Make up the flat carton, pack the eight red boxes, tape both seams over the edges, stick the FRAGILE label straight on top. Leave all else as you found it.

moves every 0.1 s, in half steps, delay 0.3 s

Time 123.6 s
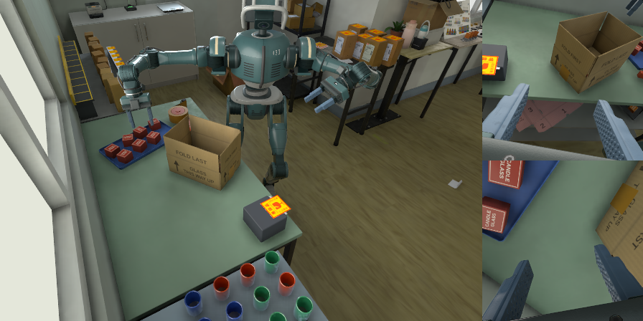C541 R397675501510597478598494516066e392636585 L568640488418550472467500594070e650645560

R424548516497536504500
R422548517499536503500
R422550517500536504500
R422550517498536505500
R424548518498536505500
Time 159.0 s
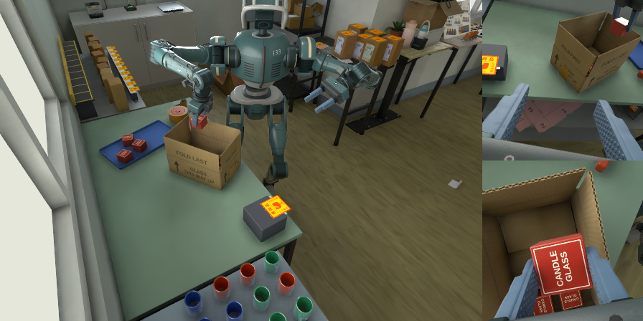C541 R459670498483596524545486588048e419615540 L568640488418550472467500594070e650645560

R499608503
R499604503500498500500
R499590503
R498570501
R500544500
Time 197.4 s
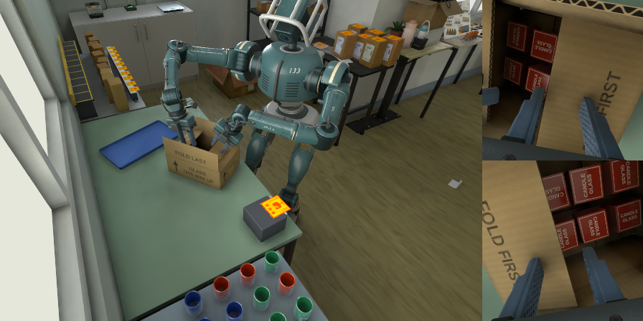C541 R449690486523597489587475457043e430621565 L478688480452584523576554463030e577651452

R516510492500500500540 L502512499501500502500
R520502491500500500540
R522500490500500500538
R524502489504500503500 L502506499
R525504486506500508500e512486470
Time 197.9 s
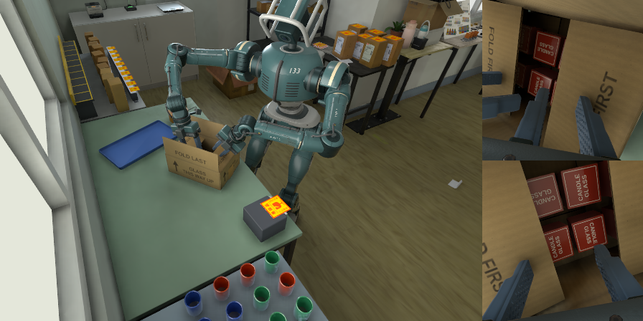C541 R453694485523597488587475457070e430623563 L478692480445579526571561465030e581656452

R526510485508500518500e521476455
R525514486512500525500 L504502498
R520514491513500523500 L520480491
R513512494508500518500 L538454487500498500500
R504508498505500511500 L542428496500484500500
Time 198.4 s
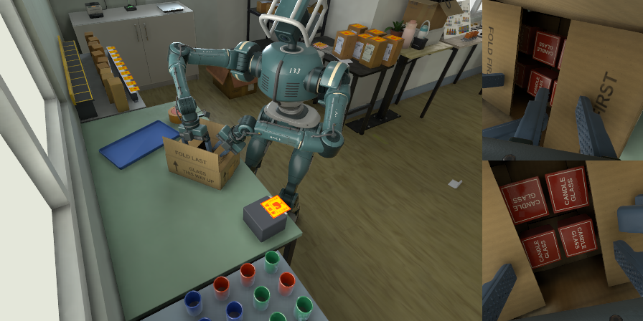C541 R459695482511599494589487456104e433619556 L478692480445580526572561465030e581657452

R500506500 L540410510501470497500e525444484
L537404518500466496500e516434486
L534410526500464496500
L525438548501464497500
L512470574501466497500
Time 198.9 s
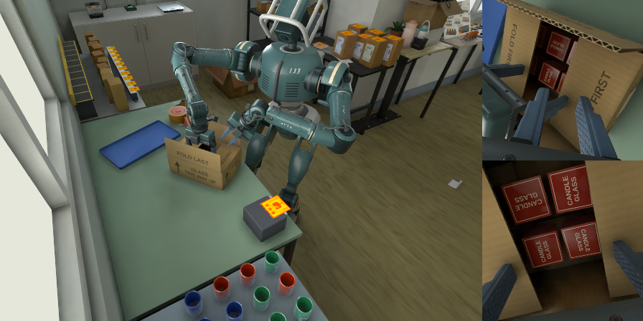C541 R461696480500600500590500456103e438616547 L489672481442580516577560479030e589645447

L503494591501468497500
L499504593501472497500
L499506560500482500500
L500504520500494500500
hold
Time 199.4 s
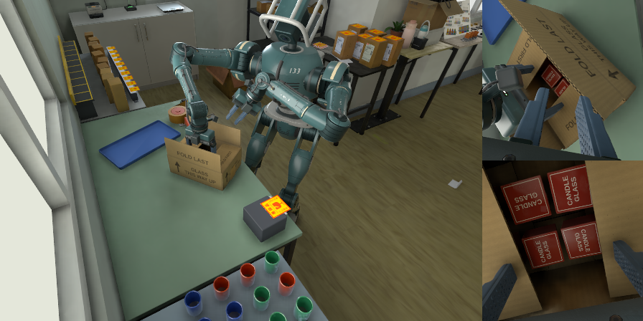C541 R461696480500600500590500456103e438616547 L492664500442582497581558504030e575635450

hold
hold
hold
L495530489500498500500e505510497
L492554479500496500500
L489544472
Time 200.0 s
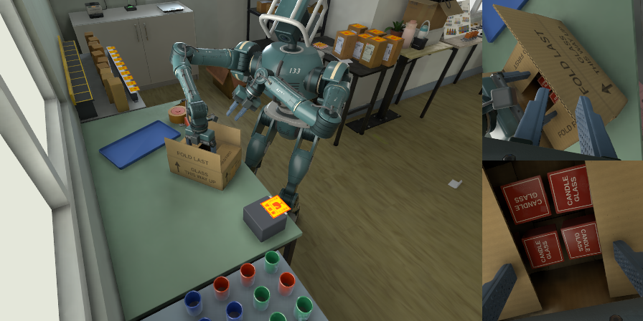C541 R461696480500600500590500456103e438617547 L492664503442581496581558506030e573635451

L487524473
L487518477
L490520478
L487520473
L485522467
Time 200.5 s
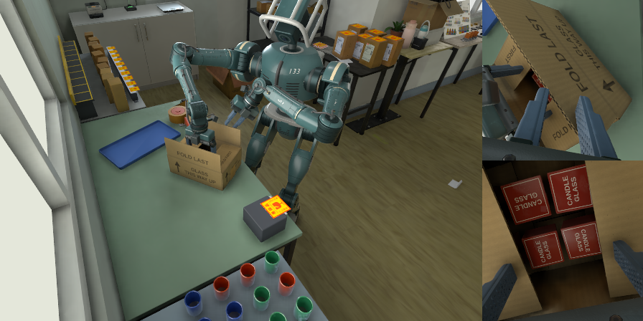C541 R461696480500600500590500456103e438617547 L490673498442581495581558507030e575640450

L482526462
L480532458
L483542464
L486552475e506518499
L489558481e502524504
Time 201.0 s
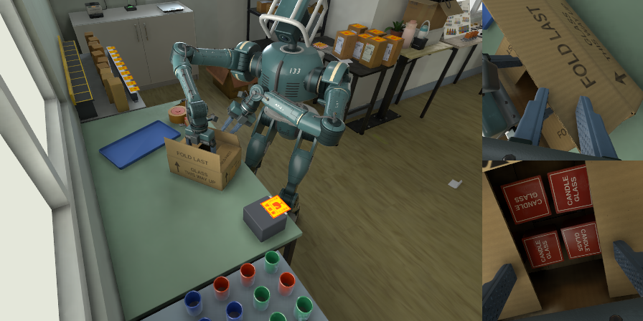C541 R461696480500600499590500456104e438617547 L486677490442581495581559508031e578643450

L491556485501500497500e504528503
L494548487e502522504
R498498501499498498460 L496536491
R497464495498490492460 L497520495
R498426490498482486460 L498512496
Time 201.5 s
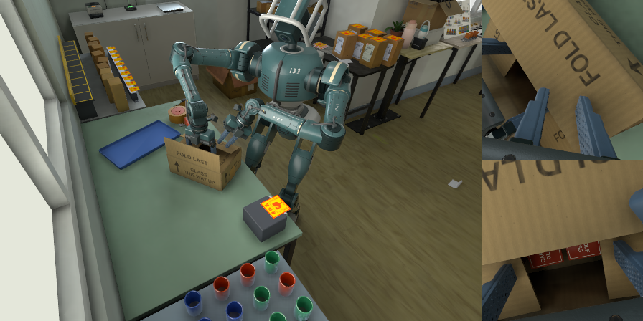C541 R461696480500600500590500456104e438617547 L483687483442581494581558507030e579648450

R493406490494482483460e495476527
R492406497494484483461e496476529
R489408496496484482500e498482519
R485418487496482482500e501490506
R476448463496484482500e509504476
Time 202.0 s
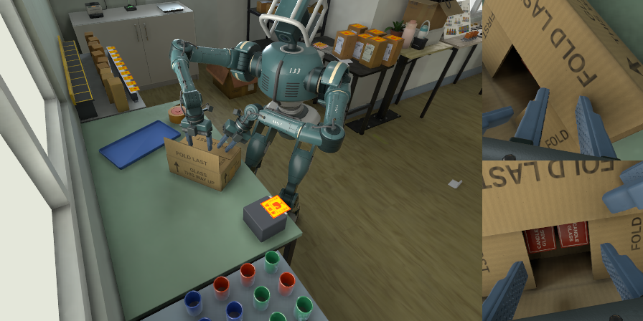C541 R461683479509600497593491465074e437614551 L483691482442581495581558507030e580650450

R467474438496484482500e519518447
R462490427495484485500e529522431
R462496427496486486500
R474498448498490490500
R489502476
